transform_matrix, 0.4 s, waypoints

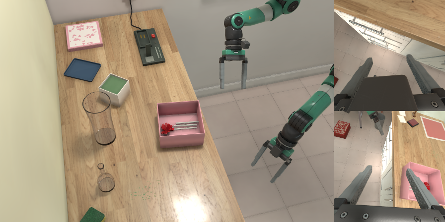R 206 -92 1127, 49 55 -67, 84 -50 20, 80. L 329 200 984, 48 0 -88, 0 -100 0, 80. Base. Camera 985 398 2134, -40 -45 -80, -75 66 0
right matrix: 0.230 0.841 0.491 0.206 0.665 -0.504 0.551 -0.092 0.710 0.200 -0.675 1.127; gripper: 0.080
left matrix: 0.878 -0.002 0.479 0.329 0.000 -1.000 -0.003 0.200 0.479 0.003 -0.878 0.984; gripper: 0.080
base: 0.000 0.000 0.000

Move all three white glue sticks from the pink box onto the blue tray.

right matrix: 0.227 0.840 0.493 0.206 0.663 -0.504 0.554 -0.092 0.714 0.201 -0.671 1.128
left matrix: 0.878 0.000 0.479 0.329 0.000 -1.000 0.000 0.200 0.479 0.000 -0.878 0.984
base: 0.029 -0.117 0.248
